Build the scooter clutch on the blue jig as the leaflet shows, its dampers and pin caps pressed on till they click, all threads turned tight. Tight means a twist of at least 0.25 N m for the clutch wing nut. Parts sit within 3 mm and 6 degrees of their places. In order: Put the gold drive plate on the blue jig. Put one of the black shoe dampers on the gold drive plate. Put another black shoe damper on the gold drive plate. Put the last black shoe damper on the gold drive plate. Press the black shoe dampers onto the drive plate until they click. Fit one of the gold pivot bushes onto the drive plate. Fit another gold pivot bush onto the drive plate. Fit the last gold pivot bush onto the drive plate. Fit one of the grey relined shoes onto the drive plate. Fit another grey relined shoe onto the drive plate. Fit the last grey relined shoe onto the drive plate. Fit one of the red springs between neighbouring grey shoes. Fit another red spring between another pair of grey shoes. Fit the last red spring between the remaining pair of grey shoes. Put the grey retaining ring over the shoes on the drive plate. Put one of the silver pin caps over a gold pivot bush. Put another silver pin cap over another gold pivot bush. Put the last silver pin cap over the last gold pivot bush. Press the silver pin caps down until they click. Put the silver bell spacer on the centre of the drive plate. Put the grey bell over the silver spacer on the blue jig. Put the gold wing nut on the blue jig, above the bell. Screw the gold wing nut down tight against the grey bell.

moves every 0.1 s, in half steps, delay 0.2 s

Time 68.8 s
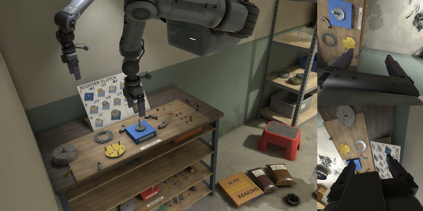C530 R378625562500600500446500584094e426515604 L464644491500600500554500416094e485521443

hold
B497502500
B489506500
B478512500
B468518500
B459523500
B452526500
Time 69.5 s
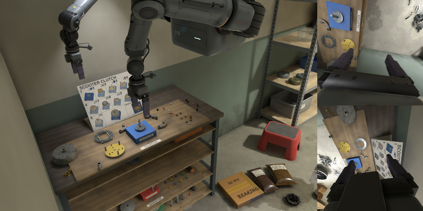C530 R387625563500600500446500584094e436515604 L474644492500600500554500416094e495521443

B448529501
B445530501
B445531500
B447530500
B451528500
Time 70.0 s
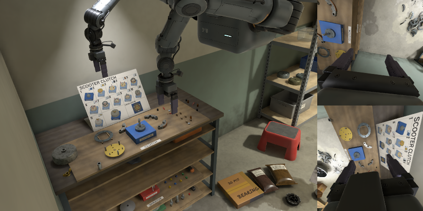C530 R424625565500600500446500584094e468515606 L510644495500600500554500416094e528521446

B456524500
B464520500
B474514500
B484509500
hold
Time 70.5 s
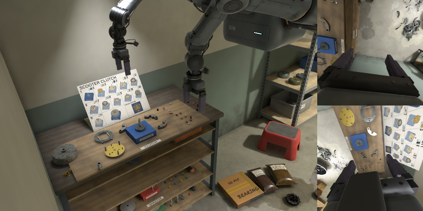C530 R447625566500600500446500584094e493515608 L533644496500600500554500416094e553521447

B500500497
B501499492
B500500486
B500500480
B500500474
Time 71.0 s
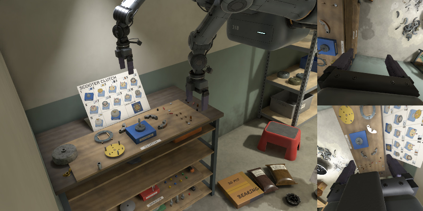C530 R448625570500600500448500585094e497515611 L533644498500600500552500415094e553521449

B499500469
B499500464
B500500459
B500501453
B500501449
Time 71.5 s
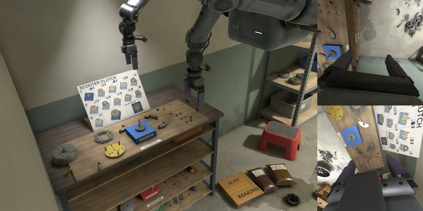C530 R455625590500600500459500591094e509515624 L530644508500600500541500409094e543521456

B500500444
B500499440
B500500437
B500500433
B500500429
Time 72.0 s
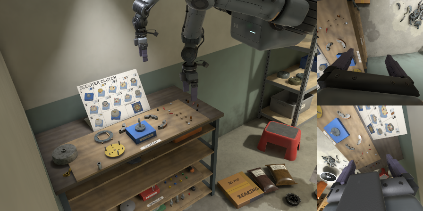C530 R473625622500600500480500598094e532515643 L528644525500600500521500402094e530521472

B500500427
B500500424
B500500422
B500500419
B500500418
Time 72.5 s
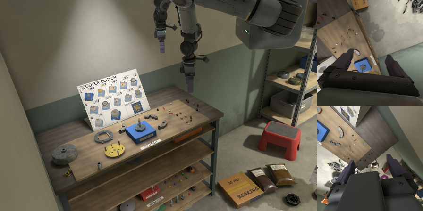C530 R505625656500600500508500600094e569515660 L531644548500600500492500400094e518521496

B500500417
B500500416
B500500415
B500500415
B500500415
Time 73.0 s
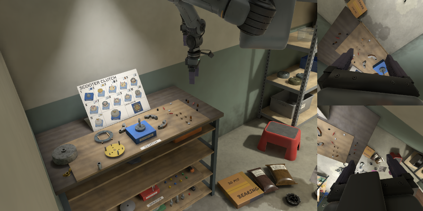C530 R551625682500600500539500592094e613515666 L542644571500600500461500408094e513521527

B500500416
B500500417
B500500419
B500500421
B500500423
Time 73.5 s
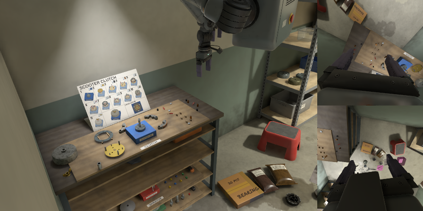C530 R609625692500600500568500573094e657515657 L561644591500600500432500427094e518521557

B500500425
B500500428
B500500431
B500500435
B500500439
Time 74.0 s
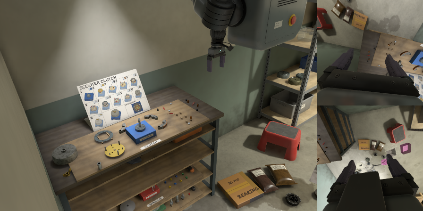C530 R651625687500600500585500553094e692515638 L579644601500600500415500447094e530521581

B500500443
B500500448
B500500452
B500500457
B500500461
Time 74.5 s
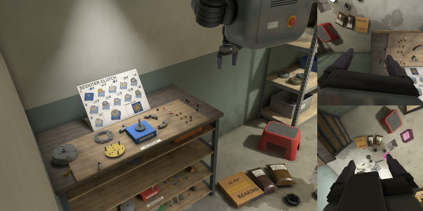C530 R684625674500600500594500534094e714515618 L596644605500600500406500466094e544521596

B500500467
B500500472
B500500478
B500500484
B500500489
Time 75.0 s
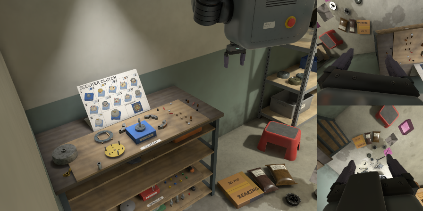C530 R701625664500600500597500523094e724515605 L606644606500600500403500477094e553521603

hold
hold
hold
hold
hold
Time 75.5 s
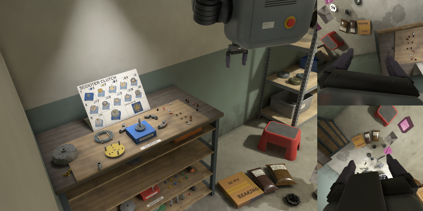C530 R703625662500600500598500521094e726515602 L607644606500600500402500479094e554521604

hold
L502500498500498498500
L508502495498496496500
L513502489496492496500
L517502487494490494500
L521504485495488492500
L525504482493484490500
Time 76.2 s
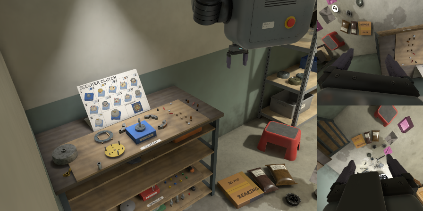C530 R704625662500600500598500521094e726515602 L609644605503600498403502475094e553523605

L530502476491480487500e475530508
L534502476489478485500e473534508
L536502474487476485500e471540508
L540498472485472485500
L542496473483468483500
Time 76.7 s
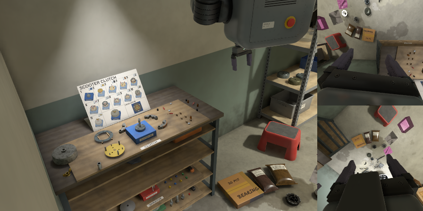C530 R703625662500600500598500521094e726515602 L617645599515598491410510458094e547531607

L544494473481466483500e468548504
L544492473479462483500e464556502
L546488475477458483500e464558502
L543486479473456482500e458564495
L543484483471454482500e454568491
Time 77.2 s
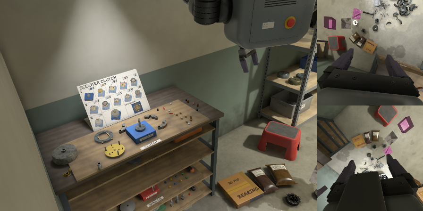C530 R704625662500600500598500521094e726516602 L629643591535592482431512429094e538544608

L541482487467452482500e457568487
L539480492465448482500e459568483
L534480498461446483500e455574477
L530480504459444483500e452580469
L525480512459444483500e456578463
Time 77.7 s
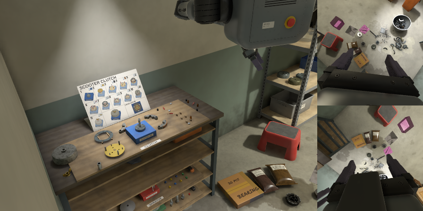C530 R704625662500600500598500521094e726516602 L640638588559578478472494404094e527563604

L523482519457442483500e459578457
L520482527457442481500e461578453
L518480537459440479500e465578448
L513478549461440479500e470576442
L508480559465438478500e476574436
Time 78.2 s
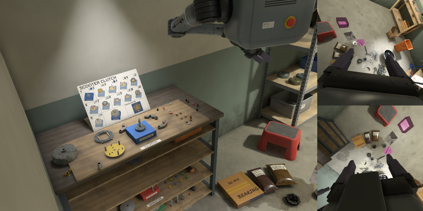C530 R704625662500600500598500521094e726516602 L646633593580559489521456413094e516585592

L500482570467434476500e480572433
L485486577469432478500e485570427
L469494584469430480500e489566423
L450506587467428480500e491562419
L427520584465426482500e493558413
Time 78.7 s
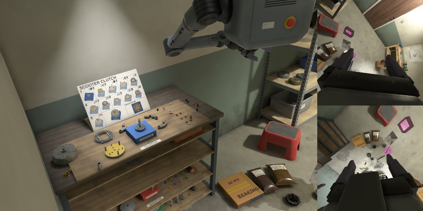C530 R703625662500600500598500521094e726515602 L646628612587543525550425456094e511603573

L405536574463424486500e494554409
L388554561461422487500e496546406
L371570542459422489500e496540402
L354586521454420491500e496532400
L338598502452418493500e496524400
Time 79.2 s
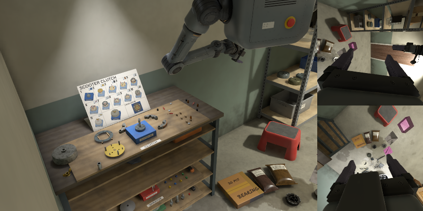C530 R704625662500600500598500521094e726515602 L621638631560549563545414523094e509617548

L313612480450412497500e494516397
L274626458446400501500e490508399
L233630439445390507500e486498409
L204618423451386515500e481488427
L199596409456394523500e471480446
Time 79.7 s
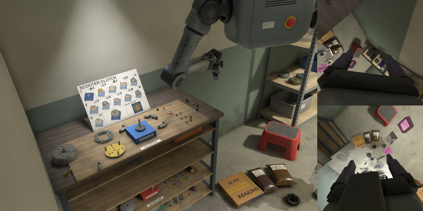C530 R704625662500600500598500521094e726516602 L568668626506579561493440579094e507620521

L204572391462408530500e462472460
L211546379466426536500e458468463
L233522375466446536500e458466467
L265498389470462528500e466470474
L305476419481470519500
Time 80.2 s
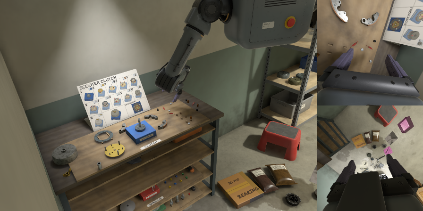C530 R704625662500600500598500521094e726516602 L482689594448585504437458565094e499613507

L349462454495470512500
L389454485510468505500
L418450505522462497500
L437452512530456494500
L449458507533452492500
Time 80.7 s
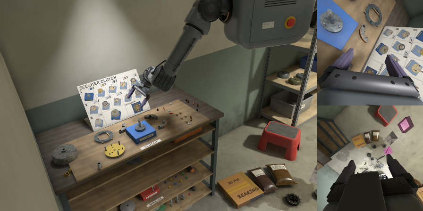C530 R703625662500600500598500521094e726515602 L444681582443581486424454547094e499613505

L458466493533452492500
L467476482531452490500
L476486470527452488500
L482494463525454486500
L485504453523456485500
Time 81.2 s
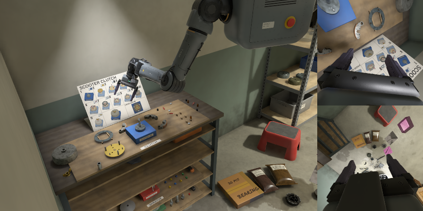C530 R703625662500600500598500521094e726515602 L432671580457590489410456494094e511621514

L489512447519458485500
L494514441517460487500
L496514438513462487500
L496516434511466487500
L494516432509468489500
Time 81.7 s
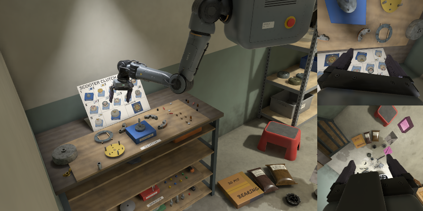C530 R703625662500600500598500521094e726515602 L429673565474596493417474451094e520625521

L494516430507470488500
L496514432505472488500
L496510436505474490500
L496508438504476492500
L498508442504480492500
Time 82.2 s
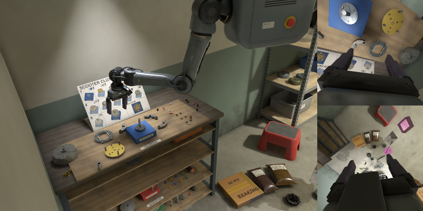C530 R703625662500600500598500521094e726515602 L428678547487599495433488427094e521626523

L499506448503482492500
L501506452503484492500
L503506458502484494500
L502506464502486494500
L502504468502490494500
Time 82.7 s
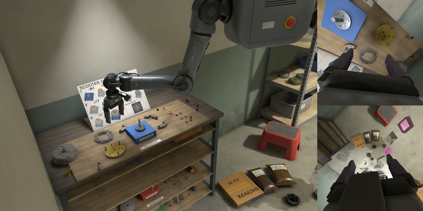C530 R703625662500600500598500521094e726515602 L428680532496600498447496416094e520626523

L502504474502492496500
L503504480502492498500
L505502486502494498500
L503500492
L500500496
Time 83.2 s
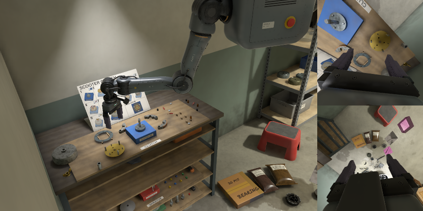C530 R704625662500600500598500521094e726515602 L428681525499600500455500411094e519625523

hold
hold
hold
L500518500500498500500
L500538500500498500460
L500562500500500500460
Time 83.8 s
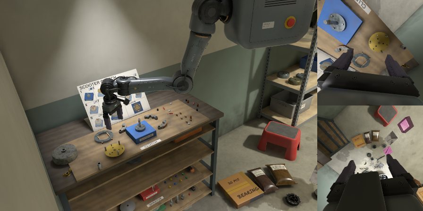C530 R703625662500600500598500521094e726515602 L429681524500600500455500411094e519625523

L500576502500500500460
L500572502e488496495
L500556500500500500460
L500540496500500500460
L500526500500500500467
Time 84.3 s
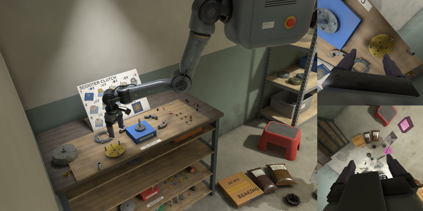C530 R704625662500600500598500521094e726515602 L429700524501600500456500410057e516624523

L500512502
hold
hold
hold
hold
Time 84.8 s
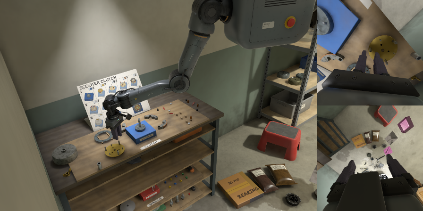C530 R704625662500600500598500521094e726515602 L429704524501600500456500410024e516624523

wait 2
L502518498500500502500
L504534496
L504540496500498500500
L500536500
L500532500
L502526500
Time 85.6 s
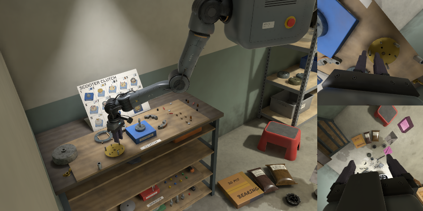C530 R704625662500600500598500521094e726515602 L429710523500600500457500410024e513623523

L500514500
hold
hold
L500500500500500500476
hold
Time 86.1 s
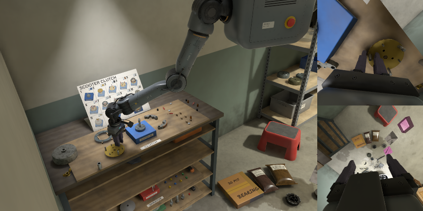C530 R704625662500600500598500521094e726515602 L429715523500600500457500410024e512622523

L500500500
hold
hold
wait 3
L502482500
L506460506
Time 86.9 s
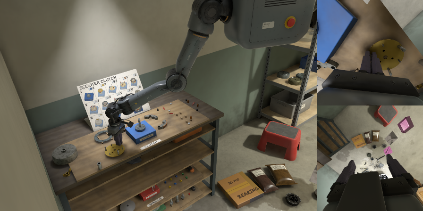C530 R704625662500600500598500521094e726515602 L429715524500600500457500410007e512622523

L524442528
L547432551
L566430568
L570428573
L569426575
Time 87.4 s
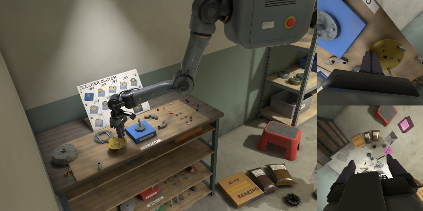C530 R704625662500600500598500521094e725515602 L437702531500600500457500410007e528627525

L569428575
L571434575
L568444572
L554482558
L536520538
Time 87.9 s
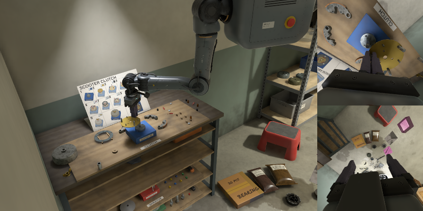C530 R704625662500600500598500521094e725515602 L458681553500600500457500410007e543629522

L519534519
L505526508
L500512502
hold
hold
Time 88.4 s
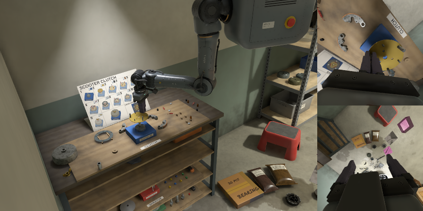C530 R704625662500600500598500521094e726515602 L463687559500600500457500410007e546629523

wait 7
L498500500
L496504498498498500500
L496506498498496502500
L498508500500498502500
L502508500
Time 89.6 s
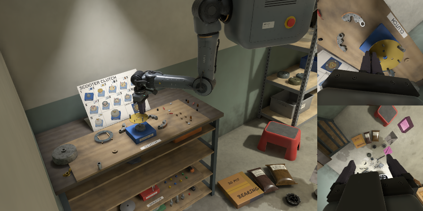C530 R704625662500600500598500521094e726515602 L463688558500600500458500409007e545629522

L502510500
L500498500500500500500
L502498500
hold
hold
